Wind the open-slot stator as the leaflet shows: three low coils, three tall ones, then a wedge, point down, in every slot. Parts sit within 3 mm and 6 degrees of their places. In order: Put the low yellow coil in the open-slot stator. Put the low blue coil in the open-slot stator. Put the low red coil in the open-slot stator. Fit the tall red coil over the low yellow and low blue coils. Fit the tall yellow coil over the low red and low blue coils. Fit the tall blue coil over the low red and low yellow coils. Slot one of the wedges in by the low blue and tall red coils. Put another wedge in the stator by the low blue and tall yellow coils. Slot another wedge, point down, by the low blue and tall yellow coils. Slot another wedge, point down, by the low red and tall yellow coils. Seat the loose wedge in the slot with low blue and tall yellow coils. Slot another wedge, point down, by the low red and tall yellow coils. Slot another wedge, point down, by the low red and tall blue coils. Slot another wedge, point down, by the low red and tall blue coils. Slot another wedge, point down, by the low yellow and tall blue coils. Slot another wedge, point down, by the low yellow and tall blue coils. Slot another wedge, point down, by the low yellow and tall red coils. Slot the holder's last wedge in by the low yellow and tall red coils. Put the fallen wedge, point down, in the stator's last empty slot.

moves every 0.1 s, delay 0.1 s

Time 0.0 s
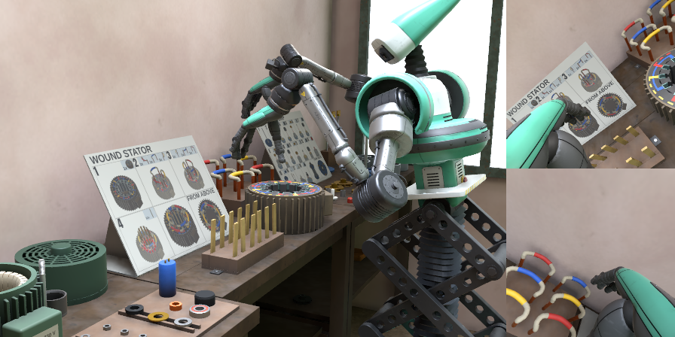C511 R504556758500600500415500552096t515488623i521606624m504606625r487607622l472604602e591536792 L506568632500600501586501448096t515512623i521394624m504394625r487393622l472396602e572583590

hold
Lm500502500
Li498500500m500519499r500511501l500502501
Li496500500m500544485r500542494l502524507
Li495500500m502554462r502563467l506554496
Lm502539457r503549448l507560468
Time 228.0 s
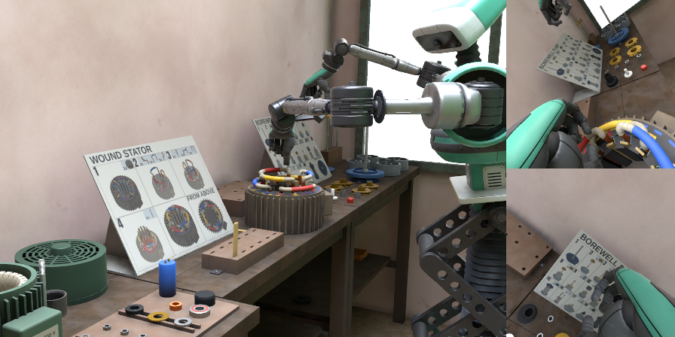C511 R554551798511599494412512545012t518528607i517567607m507543574r490540565l478539559e652523786 L525586704500599514497514401008t517469607i518437608m506457574r490460565l479461559e556534599

L482499443500483499500e511489451
L481500439500481499500e515490450
L481500438499481500500e518491453
L480500438499482500500e520493457
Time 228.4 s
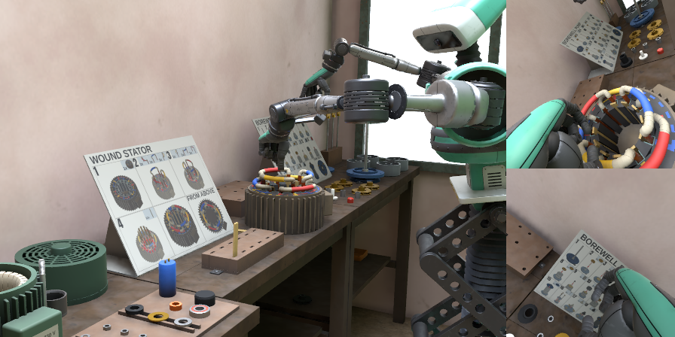C511 R554551798511599494412512545012t518528607i517567607m507543574r490540565l478539559e652523786 L517585680497599514521514403008t517469607i518437608m506457574r490460566l479460559e560530579

L480499438499482500500e523494459
L480500437499481499500e523497464
L480500438499481499500e525498466
L480500438499481499500e525499470
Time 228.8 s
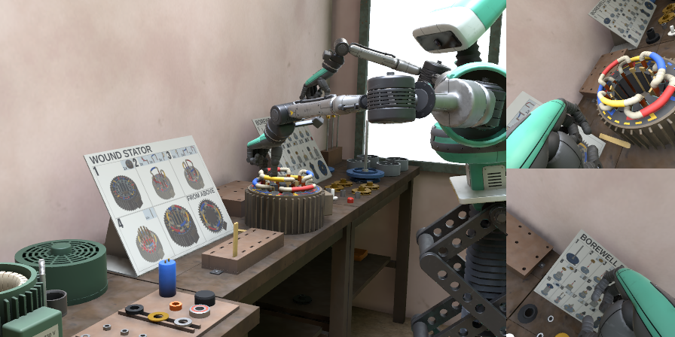C511 R554551798511599494412512545012t518528607i517567607m507543574r490540565l478539559e652523786 L509585654494599512546513412008t517469607i518437608m506457574r490460566l479460559e570527562

L481500438499482500500
L481500438499482500500
L481501438499481499500
L480500438499481499500
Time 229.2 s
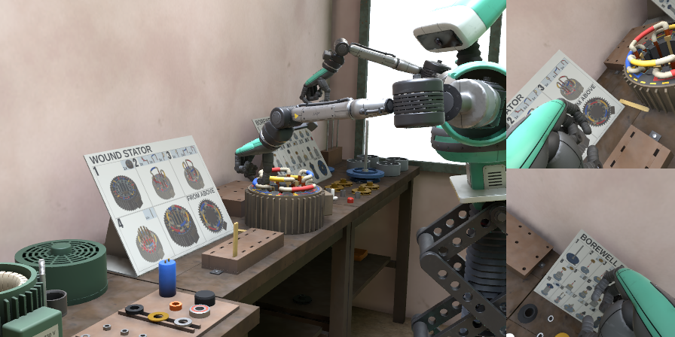C511 R554551798511599494412512545012t518528607i517567607m507543574r490540565l478539559e652523786 L501586629491599509568513427008t517469607i518437608m506457574r490460566l479460559e580528550

L480500439499481500500
L481501441499482500500
L484504446499484500500e511500492
L488514459499488500500
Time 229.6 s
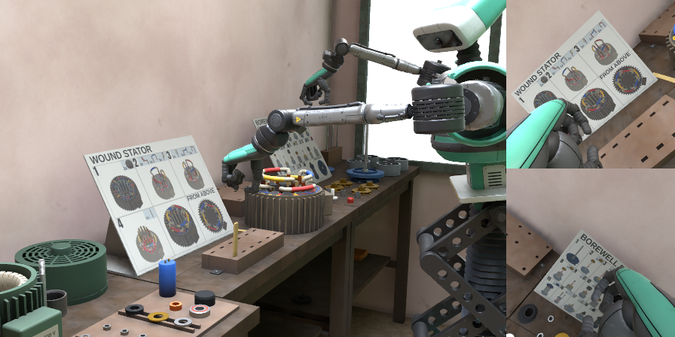C511 R554551798511599494412512545012t518528607i517567607m507543574r490540565l478539559e652523786 L493586604490599506584512448008t517469607i518437608m506457574r490460566l479460559e588530544

L491524474500492500500
L496527487500496500500
L498520495
L500510499
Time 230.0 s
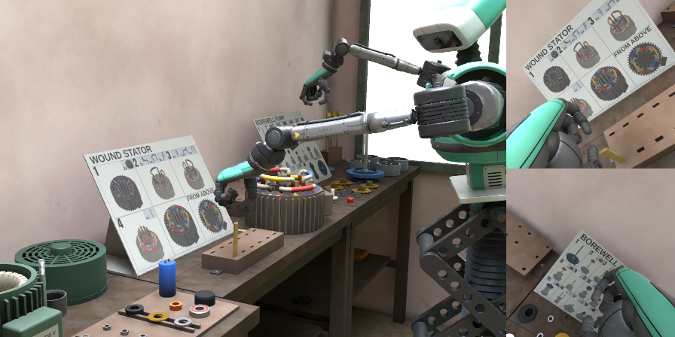C511 R554551798511599494412512545012t518528607i517567607m507543574r490540565l478539559e652523786 L490595594490599505589511456008t517469607i518437608m506457574r490460566l479460559e590531543

hold
hold
hold
L502505499
L503511497
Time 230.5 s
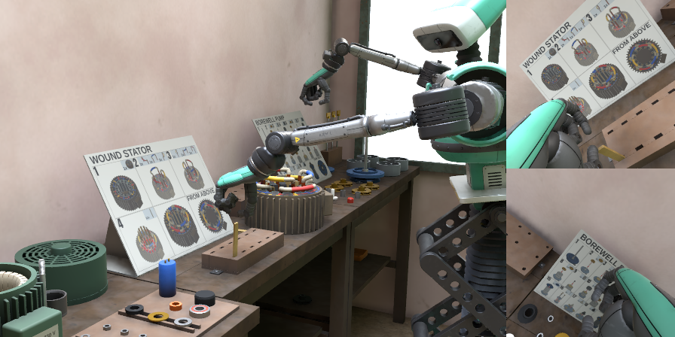C511 R554551798511599494412512545012t518528607i517567607m507543574r490540565l478539559e652523786 L490597594490599505589512456008t517469607i518437608m506457574r490460566l479460559e589532543

L502517498
L500518499t500497500i500503500
L499514501t500495500i500506500
hold
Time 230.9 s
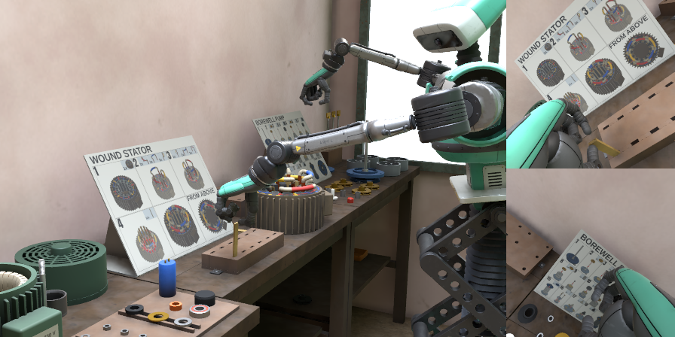C511 R554551798511599494412512545012t518528607i517567607m507543574r490540565l478539559e652523786 L491603593490599505589512456007t517469607i518437608m506457574r490460566l479460559e589533543

L500501501i500506500
Li501506500
Lt500498499i501506499
Lt500498500
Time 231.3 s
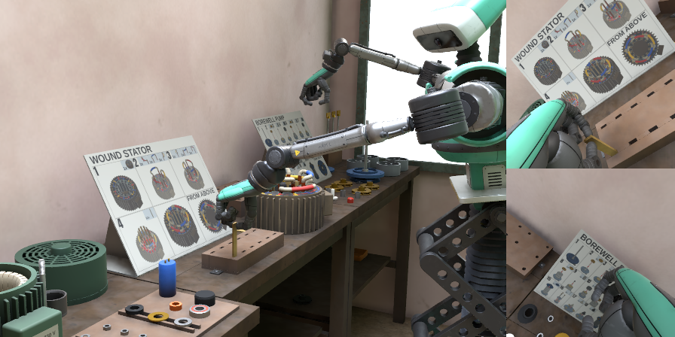C511 R554551798511599494412512545012t518528607i517567607m507543574r490540565l478539559e652523786 L490604594490599505589512456000t517464607i519445609m506457574r490460566l479460559e588533544

Lt500502500i500501499
Lt500499498i500503498r500500499
Lt501497498i501504498m500500497r500500497l500500497
Ll501500497
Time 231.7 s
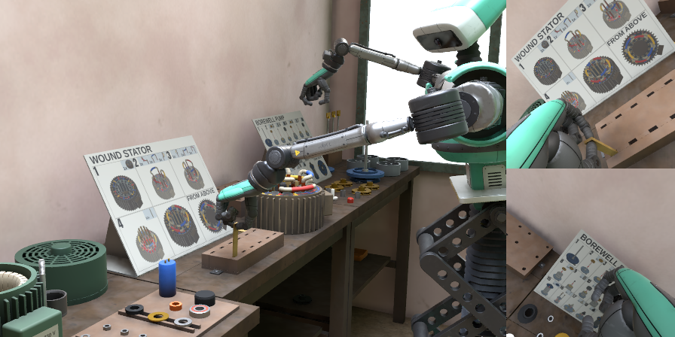C511 R554551798511599494412512545012t518528607i517567607m507543574r490540565l478539559e652523786 L490604594490599505589512456000t517465606i519447608m506457574r490460566l479460559e588533544

Lt501496499m500500497r500500497
Li500503498m500500497r500500497l501499498
Li500504498m500500497l500500498
Lm500500497r500500497l500500498
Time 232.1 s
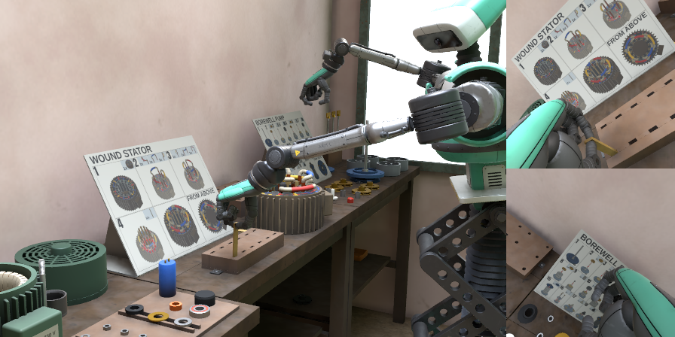C511 R554551798511599494412512545012t518528607i517567607m507543574r490540565l478539559e652523786 L490604594490599505589512456000t518464606i520448608m506457570r490460562l479460556e588533544

Lt500496498m500500497r500499498l500500498
L500496499
L500489499m500499498r500499499l500499499
L500473500
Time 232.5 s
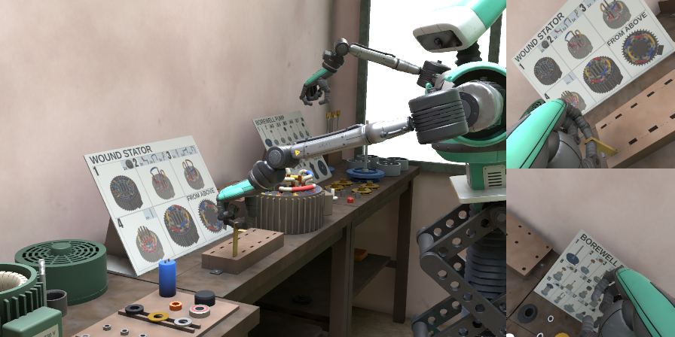C511 R554551798511599494412512545012t518528607i517567607m507543574r490540565l478539559e652523786 L490604593490599505589512456000t517464606i519449608m506457566r490460559l479460553e589533544

L500458501r500499499l500499499
L500447501
L501443500e504488497
L501441503500501499500e502486499
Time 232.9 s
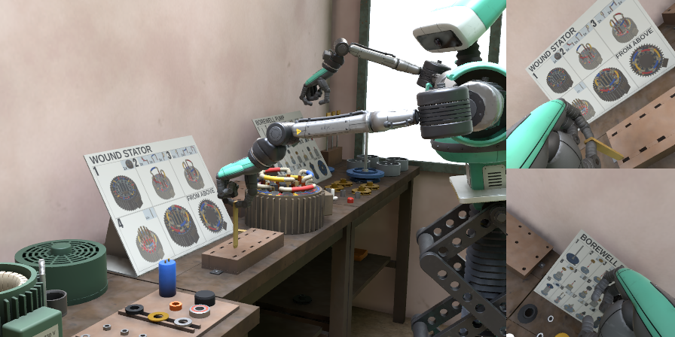C511 R554551798511599494412512545012t518528607i517567607m507543574r490540565l478539559e652523786 L490589593489599505589512457000t517464606i519449608m506456565r490459558l478459552e591531542

L501441507500502499500e499487502
L504447518500504500500e495488503
L508457531500505500500
L512473544500507500500
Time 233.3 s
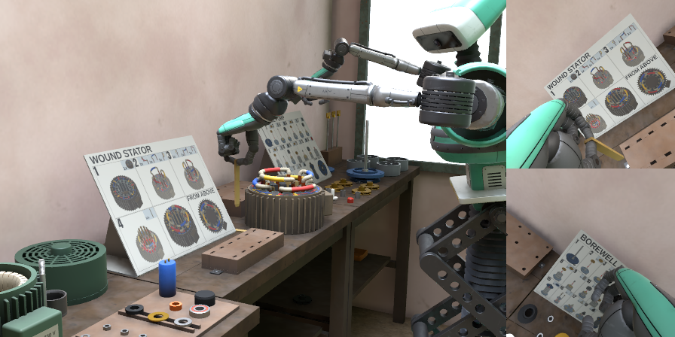C511 R554551798511599494412512545012t518528607i517567607m507543574r490540565l478539559e652523786 L491565597489599506588512454000t517464606i519448608m506456565r490459558l478459552e591526542

L513486553500509500500
L514497556500510499500
L515499557500511499500e482490517
L515500557500511500500e481489518
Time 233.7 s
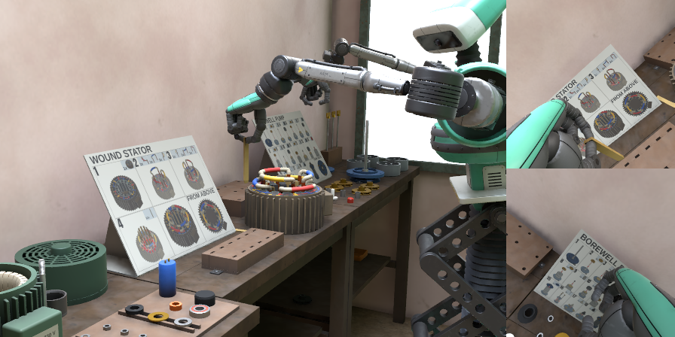C511 R554551798511599494412512545012t518528607i517567607m507543574r490540565l478539559e652523786 L496558617490599506582511444000t517464606i519448608m506456565r490458558l478459552e585522547

L515499557500510501500e481491519
L515500558501510500500e479492523
L515500558501510500500e480491524
L515499557500510500500
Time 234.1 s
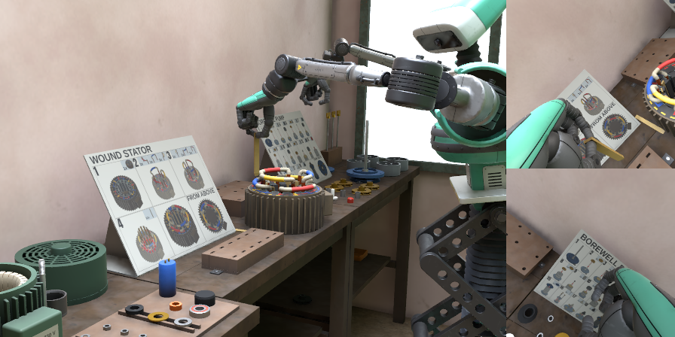C511 R554551798511599494412512545012t518528607i517567607m507543574r490540565l478539559e652523786 L503558641492599507573511432000t517464606i519448608m506456565r490458558l478459552e577518555

L515499557500510500500
L515500557501510500500
L515500557501510500500e481494536
L515500557501510500500e483492538
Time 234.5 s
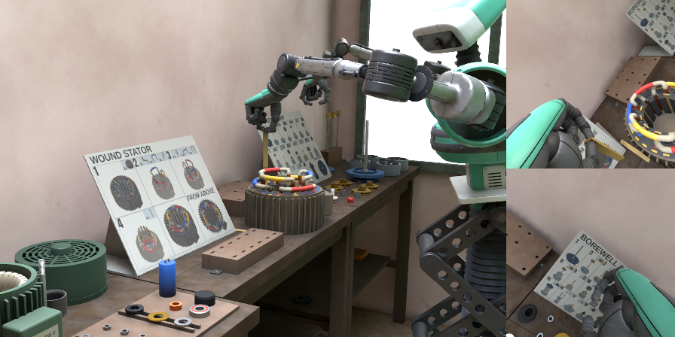C511 R554551798511599494412512545012t518528607i517567607m507543574r490540565l478539559e652523786 L509558664493599508562511422000t517464606i519448608m506456565r490458558l478459552e568516568

L515499557501511500500
L516500557500511500500
L515499556500510501500
L514500550501508501500e491500540
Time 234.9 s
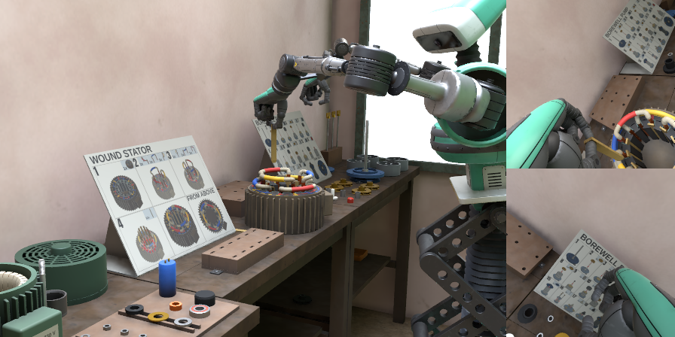C511 R554551798511599494412512545012t518528607i517567607m507543574r490540565l478539559e652523786 L515558688495599509550511414000t517464606i519448608m506456565r490458558l478459552e561514584

L511503541501507500500e495501532
L507513526501505500500
L504524514
L501535504
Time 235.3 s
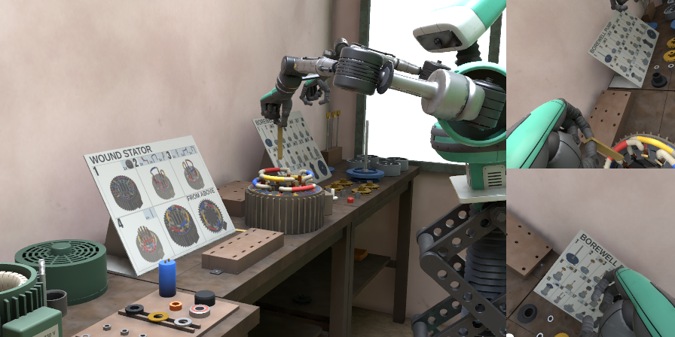C511 R554551798511599494412512545012t518528607i517567607m507543574r490540565l478539559e652523786 L519560706496599510540511409000t517464606i519448608m506456565r490458558l478459552e558515599

L500536501
L500527499e498509500
L500513500e499503501
L501504500
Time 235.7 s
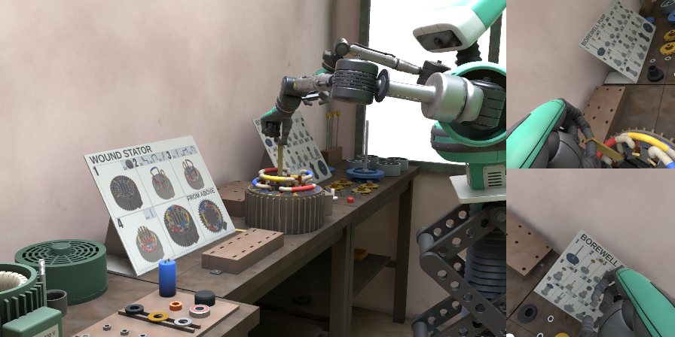C511 R554551798511599494412512545012t518528607i517567607m507543574r490540565l478539559e652523786 L519574707496599510540511409000t517464606i519448608m506456565r490458558l478459552e557520600

hold
hold
hold
L499501501
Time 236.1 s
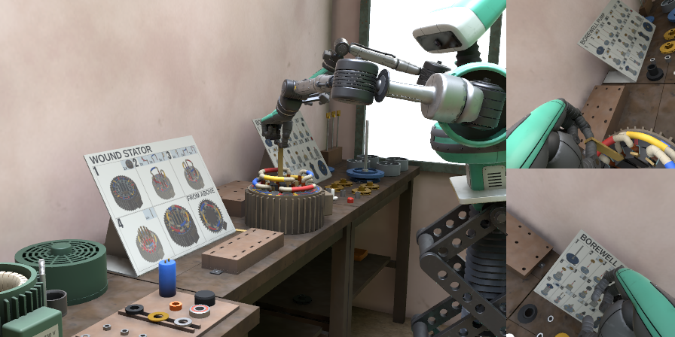C511 R554551798511599494412512545012t518528607i517567607m507543574r490540565l478539559e652523786 L520575707496599511540511409000t517464606i519448608m506456565r490458558l478459552e557520600

L498503503501500501500
L498504505
L498505504501500501500
L499505503
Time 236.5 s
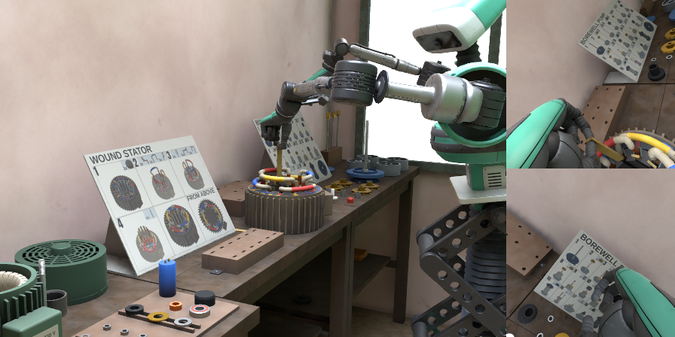C511 R554551798511599494412512545012t518528607i517567607m507543574r490540565l478539559e652523786 L519576708495599511540513409000t517464606i519448608m506456565r490458558l478459552e557521600

L500506501
L501507500
L501507500
L500507500
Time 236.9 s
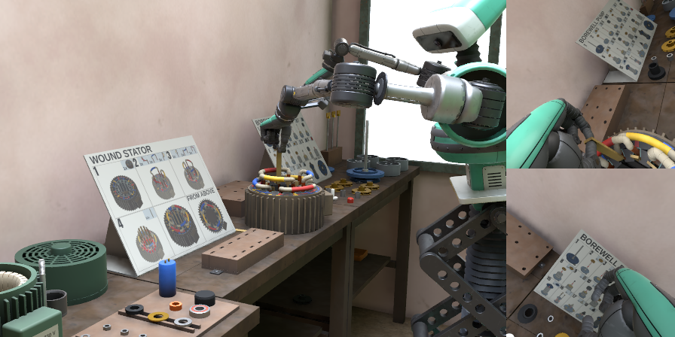C511 R554551798511599494412512545012t518528607i517567607m507543574r490540565l478539559e652523786 L519579709494599512540513409000t517464606i519448608m506456565r490458558l478459552e556523601

L500506500
L501504500
L501501500
hold
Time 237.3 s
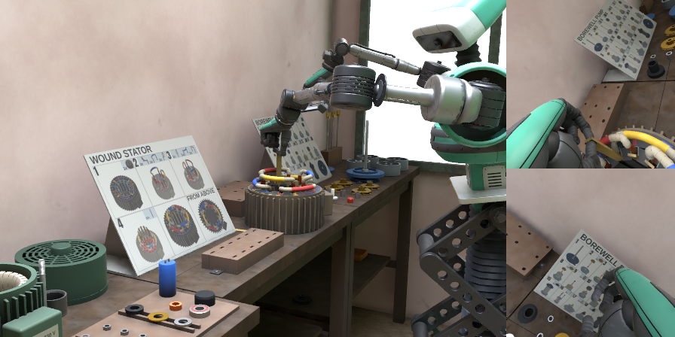C511 R554551798511599494412512545012t518528607i517567607m507543574r490540565l478539559e652523786 L519581709494599512540513409000t517464606i519448608m506456565r490458558l478459552e556524601

hold
L500504500
L500510500
L500518500e499506503
L500521500e499506504
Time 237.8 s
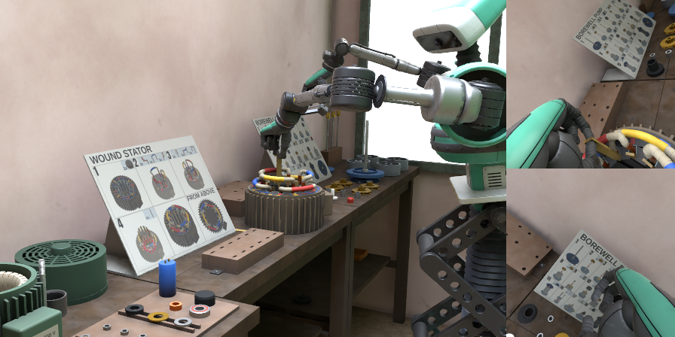C511 R554551798511599494412512545012t518528607i517567607m507543574r490540565l478539559e652523786 L519584709494599512540513409000t517464606i519448608m506456565r490458558l478459552e556525601

L500516499
L500507499t501497498i501502499r500499499
L500502499t500499500i500501500r500499500
L500501500t500501500i500499500r500501500
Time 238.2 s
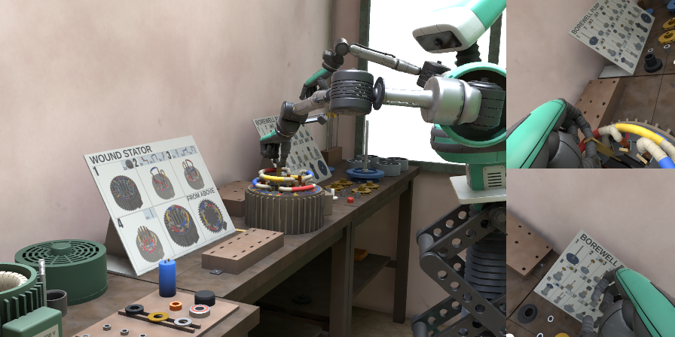C511 R554551798511599494412512545012t518528607i517567607m507543574r490540565l478539559e652523786 L519589709494599512540513409000t517464606i519448608m506456565r490458557l478459552e556527602

Lt500502500r500501500
Lt500502500i500498500
Lt500503500i499497500
Lt500506502i499493500m500500501r500500502l500501501
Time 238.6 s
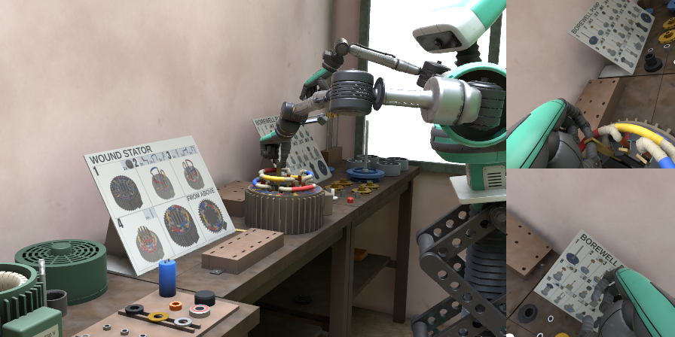C511 R554551798511599494412512545012t518528607i517567607m507543574r490540565l478539559e652523786 L519590709494599512540513409000t517466606i519447608m506456565r491459558l478459552e556527602

Lt500505500i499491499m500500502r500501504l501502503
Lt500502500m500503505l501502503
L500499499t500499499m500501506r500502503l501502503
L499493497499500499500m500500506r500500502l500500502
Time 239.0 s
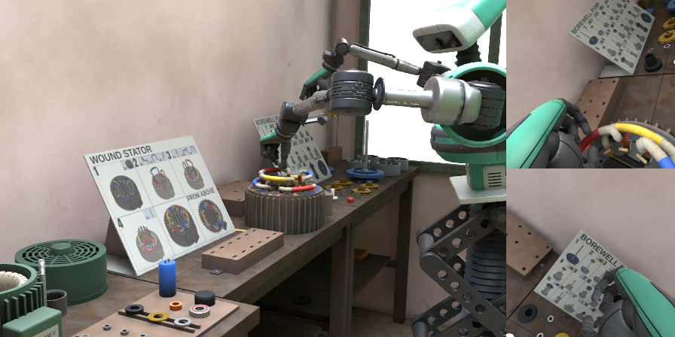C511 R554551798511599494412512545012t518528607i517567607m507543574r490540565l478539559e652523786 L519590709494599512540513409008t517470607i518437607m506457569r491460561l479461555e556527602

L498487493498499499500m500499504r500500502l500500502
L494487483495499497500r500500502l500500502
L491491472491498495500r500500502
L486494460487497493500l500500502
